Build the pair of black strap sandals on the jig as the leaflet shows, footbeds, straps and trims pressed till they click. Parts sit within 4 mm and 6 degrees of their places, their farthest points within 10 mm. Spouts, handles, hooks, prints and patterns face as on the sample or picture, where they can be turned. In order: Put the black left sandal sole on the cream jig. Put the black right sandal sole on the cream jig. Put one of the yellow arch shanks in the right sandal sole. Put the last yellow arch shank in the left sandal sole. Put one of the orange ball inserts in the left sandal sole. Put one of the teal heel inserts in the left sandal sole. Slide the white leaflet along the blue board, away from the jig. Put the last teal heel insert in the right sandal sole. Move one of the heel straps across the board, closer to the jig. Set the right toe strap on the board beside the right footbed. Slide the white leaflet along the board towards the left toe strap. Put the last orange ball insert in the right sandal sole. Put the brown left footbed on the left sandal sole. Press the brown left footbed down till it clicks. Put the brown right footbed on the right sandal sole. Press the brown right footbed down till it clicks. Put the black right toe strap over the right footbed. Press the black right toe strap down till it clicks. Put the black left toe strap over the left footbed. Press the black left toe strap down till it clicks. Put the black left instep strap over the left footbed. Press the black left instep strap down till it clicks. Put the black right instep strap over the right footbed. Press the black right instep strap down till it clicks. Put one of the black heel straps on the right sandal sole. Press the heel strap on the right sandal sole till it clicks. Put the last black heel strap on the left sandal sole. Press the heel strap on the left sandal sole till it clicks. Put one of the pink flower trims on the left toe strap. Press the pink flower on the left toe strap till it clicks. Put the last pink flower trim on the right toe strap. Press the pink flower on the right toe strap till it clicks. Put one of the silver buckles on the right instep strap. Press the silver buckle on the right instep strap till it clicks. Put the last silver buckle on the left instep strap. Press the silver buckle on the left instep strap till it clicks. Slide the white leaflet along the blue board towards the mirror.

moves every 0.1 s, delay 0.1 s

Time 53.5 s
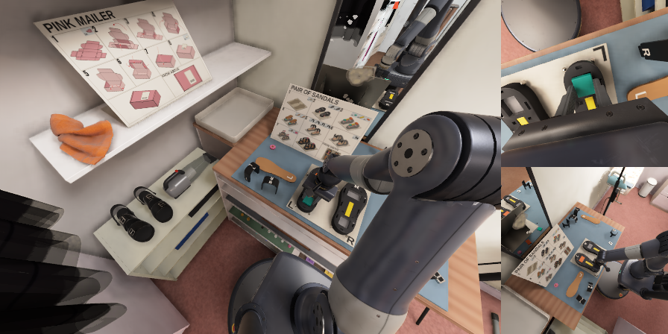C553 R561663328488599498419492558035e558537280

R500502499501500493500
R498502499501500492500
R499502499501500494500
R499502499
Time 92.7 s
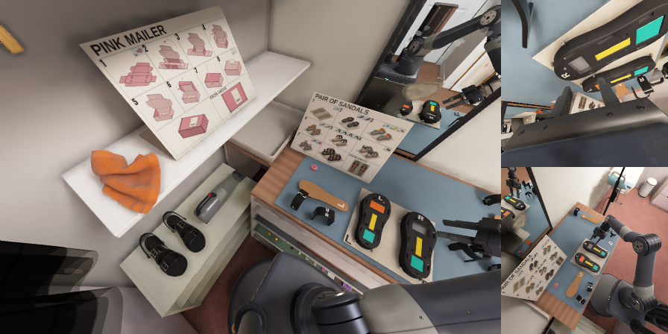C553 R666649296461579547424500435050e617558252

R465488525500500498500
R455490531501500497500
R449491535501500497500
R448492536500500497500
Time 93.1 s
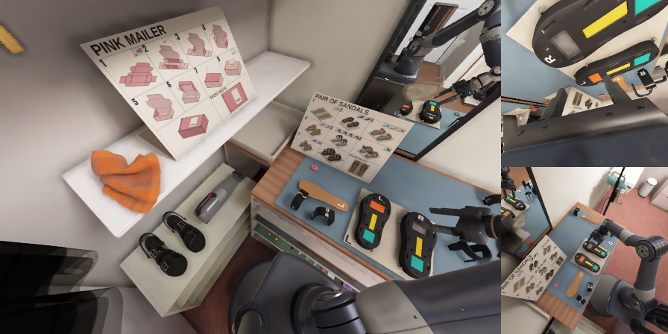C553 R650645308464580547424503435072e605547257

R449493536500500496500
R450494536501500496500
R450494536501500496500
R450494536501500496500
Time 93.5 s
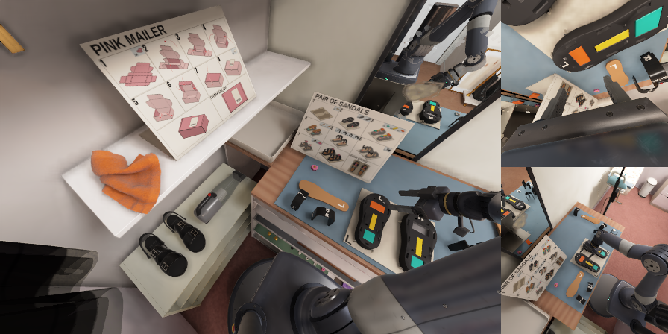C553 R628642324468582548424508436072e590539262

R450494537501500495500
R450495537501500495500
R451495538501500495500
R451495538501499495500
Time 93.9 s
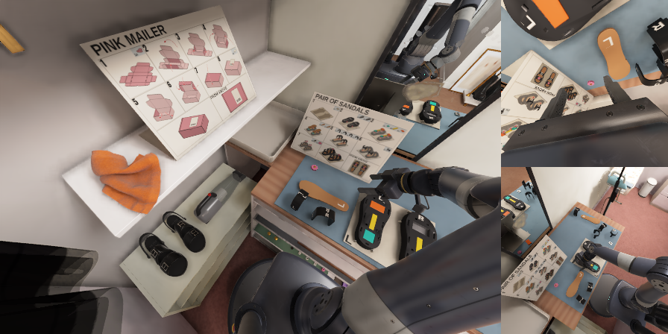C553 R606640340475584548425514436072e577534266

R452495538502499494500
R452495539502500494500
R453495540501500494500
R454495541501500493500
